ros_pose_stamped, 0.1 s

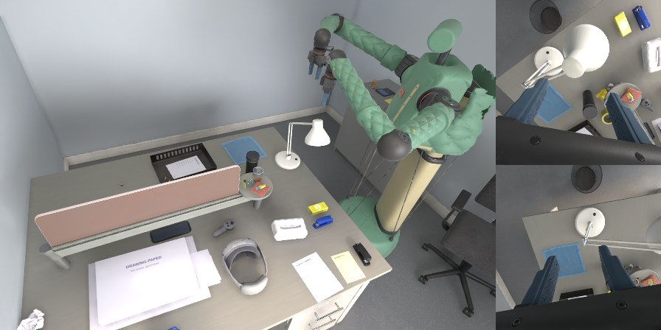R 664 -80 576, 0 1 -100, -53 85 1, 52. L 630 187 576, 0 1 -100, 31 95 1, 76. Base. Camera 980 1564 1345, 0 -74 -68, -99 -7 7
right_pose: {position: {x: 0.6645, y: -0.0799, z: 0.5765}, orientation: {x: -0.276, y: 0.961, z: 0.003, w: 0.001}}
right_gripper: {position: 0.0518}
left_pose: {position: {x: 0.6304, y: 0.1870, z: 0.5763}, orientation: {x: 0.156, y: 0.988, z: 0.003, w: 0.000}}
left_gripper: {position: 0.0761}
base: {forward: 0.0000, left: 0.0000, turn_left: 0.000}

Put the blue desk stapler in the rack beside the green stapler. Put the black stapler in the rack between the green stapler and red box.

right_pose: {position: {x: 0.6643, y: -0.0795, z: 0.5765}, orientation: {x: -0.276, y: 0.961, z: 0.003, w: 0.001}}
left_pose: {position: {x: 0.6303, y: 0.1873, z: 0.5763}, orientation: {x: 0.156, y: 0.988, z: 0.003, w: 0.000}}
base: {forward: -0.0008, left: 0.0517, turn_left: -0.007}
